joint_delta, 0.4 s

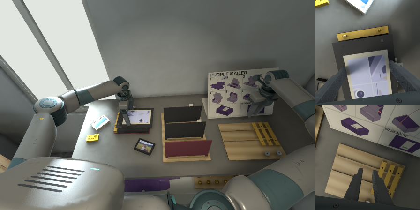R joints 95 79 -99 79 93 -83 -5, 543 -684 156, 6 2 -100, 8 -100 -1, 26. L joints 90 7 -105 64 96 -76 -43, 710 2 81, -1 0 -100, 99 -17 0, 114. Torso joints 737. Base. Camera 19 -142 907, 67 -3 -74, -12 -99 -6

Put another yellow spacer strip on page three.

R405521473433513587517500 L500500501499501500498487 B500500500
